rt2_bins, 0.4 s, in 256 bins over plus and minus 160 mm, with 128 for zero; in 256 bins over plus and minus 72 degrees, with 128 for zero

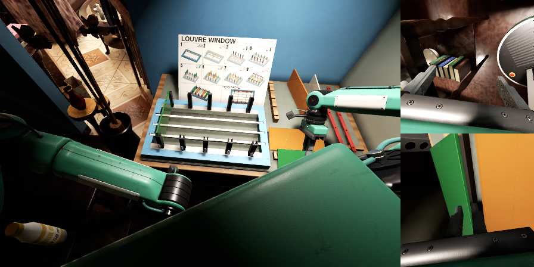R 286 -569 44, -51 27 -82, 72 -38 -58, 16. L 298 65 90, 16 46 -87, -66 -61 -44, 110. Base. Head -24 56. Camera 120 -32 712, 52 -22 -83, -40 -92 0

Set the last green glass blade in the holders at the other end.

0 129 128 131 128 128 128 223 128 128 128 128 128 128 0 128 128 128 128 128
